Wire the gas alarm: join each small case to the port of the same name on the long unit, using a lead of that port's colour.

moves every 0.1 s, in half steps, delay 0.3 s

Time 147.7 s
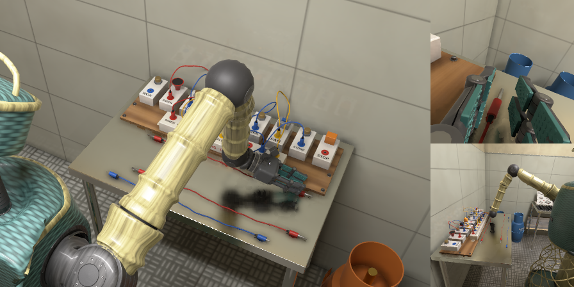C547 R579822512592532477476500403030e516691480

R498504501
R498508501
R501510502
R501510502500498500500
R498512501
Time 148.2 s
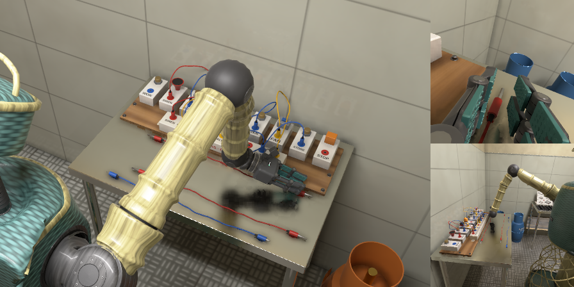C547 R579822512592532477476500403021e516692481

R497510499
R500510500
R500510500e507510500
R500512500
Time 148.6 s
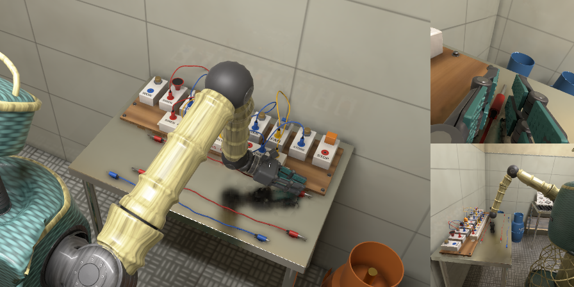C547 R579825513592532478477500403021e516694482

R500512500
R500500500
hold
hold
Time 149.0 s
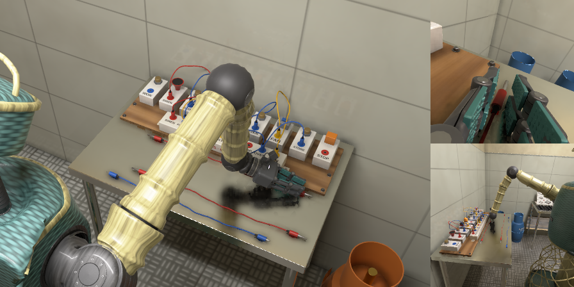C547 R579827513592532478477500403021e517696482

hold
hold
hold
R499500498500500500479
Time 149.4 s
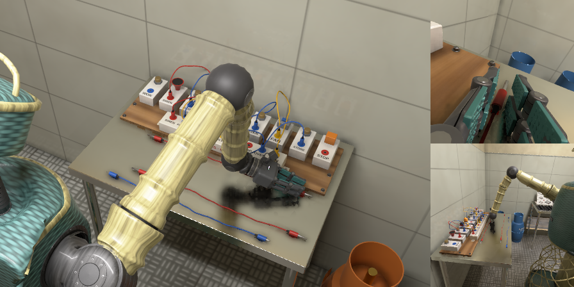C547 R579827513592532478477500403021e517696482

hold
hold
hold
R498498501
R494486502
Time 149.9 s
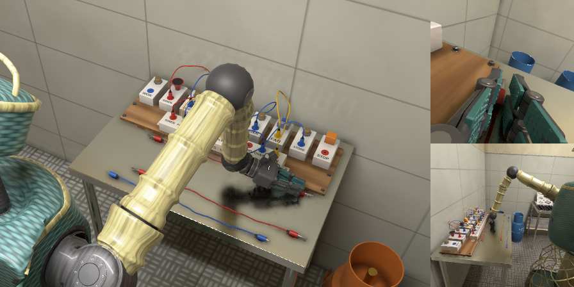C547 R579827513592532478477500403013e517696482

R488470503501502502500
R476446504509508506500e500448471
R463426505520516513500e508424447
R454424503532526524500e523414425
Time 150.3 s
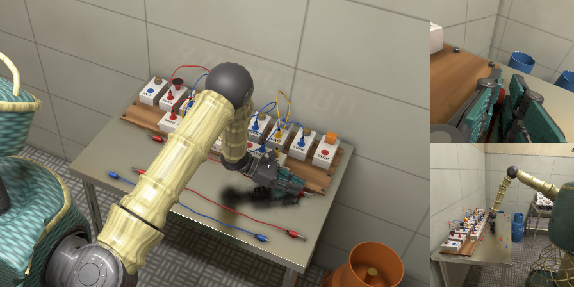C547 R578824513592533478476500403013e516693482

R447434503541534530500e539420410
R444446503548538533500e553436401
R443462501550540537500
R443472501551542538500
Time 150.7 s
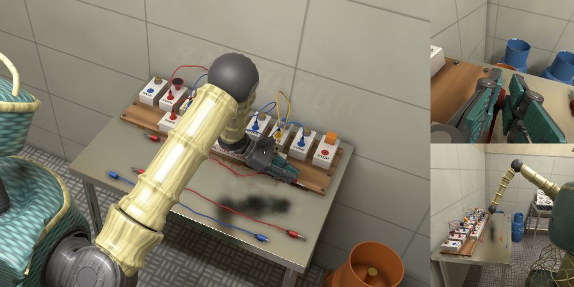C547 R569809514581552472459515410013e520676467

R440478503550542537500e563478399
R438486504550542537500
R438492504551540538500
R436494508553540537500
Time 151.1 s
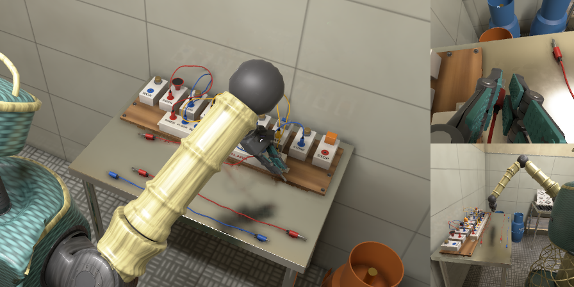C547 R556802514556579476430530436013e532668446

R433496515552540536500e558512410
R435496528550540537500
R440500544551540538500
R461504566550538537500
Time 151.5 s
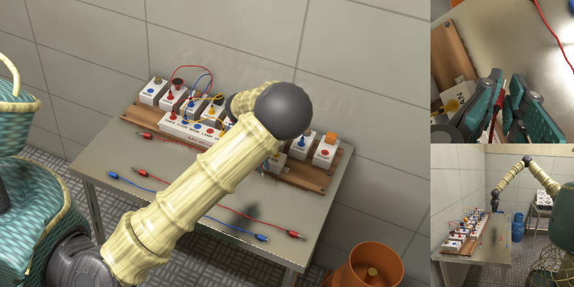C547 R543801516528596497408526471013e544668427

R486510585546536534500e541548483
R511512598531526523500e530552516
R525514601517512511500e513548546
R525512579e503536548
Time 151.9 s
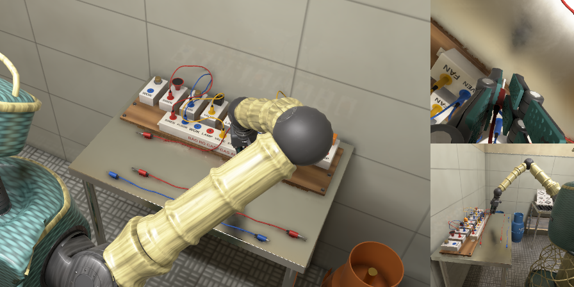C547 R534802529506596526400505504013e552674419

R518508550e500522533
R511502524e500512519
R505500508
hold
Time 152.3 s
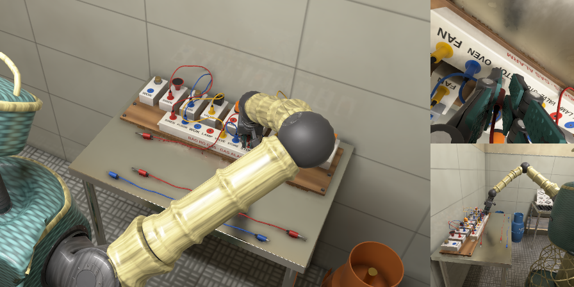C547 R539804546503595532400500510013e554682428

hold
hold
hold
hold
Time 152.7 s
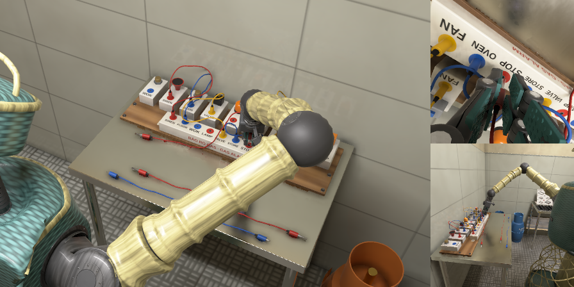C547 R540804547503595532400500510013e554683429

hold
hold
R498500501499500491500
R497500502497500485500
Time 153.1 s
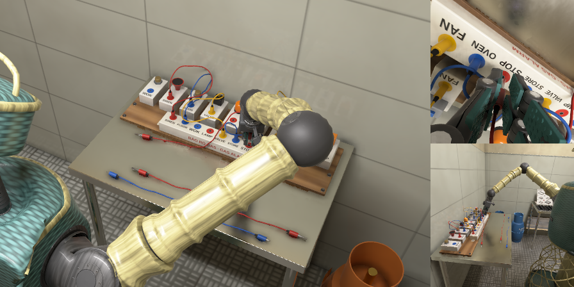C547 R540804547503595532400500510013e554683429

R495500503500500488500
R497502502
R502508499
R502514499
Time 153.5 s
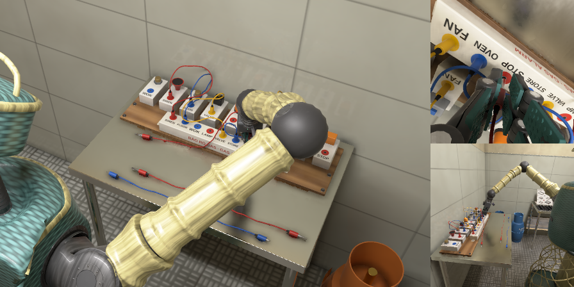C547 R539805547510594532401507509013e549679432

hold
R498502501
hold
hold
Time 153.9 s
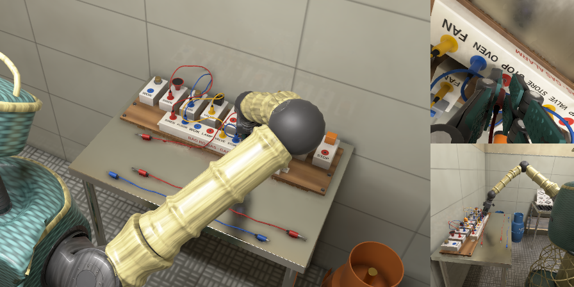C547 R539807547510594532401507509013e549679434

R500512500
R498526501
R498530501
R499528498e502514513
